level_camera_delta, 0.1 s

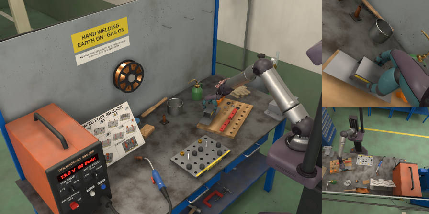R 265 1254 1770, 0 100 0, -86 0 51, 45, tips 15 17 124, 24 77 125, 7 77 125, -10 41 57, -22 41 51. Base. Camera 1332, -3 57 82, 100 5 0

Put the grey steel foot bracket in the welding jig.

R497455485500500500485t502523495i499488498m499488497r500502499l500501500
